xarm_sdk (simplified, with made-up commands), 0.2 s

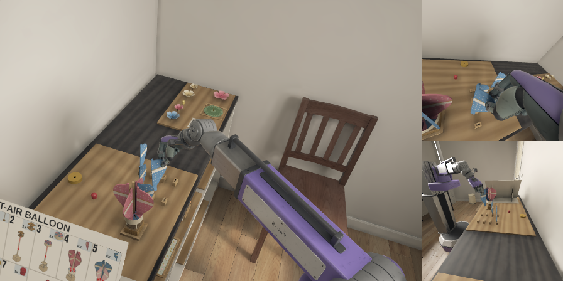R 652 -335 224, 15 26 -95, 79 -61 -4, 0, tips 15 40 122, 24 54 121, 7 54 122, -8 29 64, -17 31 57. Base. Camera 320 446 1026, 17 -76 -63, -94 -32 13
arm.set_servo_cartesian([652.1, -335.5, 224.3, -177.4, -17.1, 51.9])
arm.set_gripper_position(0)
arm.move_thumb(15.5, 40.1, 121.7)
arm.move_index(23.7, 53.8, 120.9)
arm.move_middle(6.9, 53.9, 122.3)
arm.move_ring(-8.2, 29.0, 64.1)
arm.move_little(-17.4, 31.2, 56.7)
base.move(0.0, 0.0, 0.0)

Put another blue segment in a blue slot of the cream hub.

arm.set_servo_cartesian([633.7, -313.8, 244.0, -177.1, -15.5, 38.8])
arm.move_thumb(17.1, 51.2, 117.5)
arm.move_index(22.7, 48.3, 119.0)
arm.move_middle(6.0, 48.6, 119.7)
arm.move_ring(-8.6, 29.3, 62.9)
arm.move_little(-16.6, 31.0, 58.0)
base.move(-0.1, 0.0, 0.0)
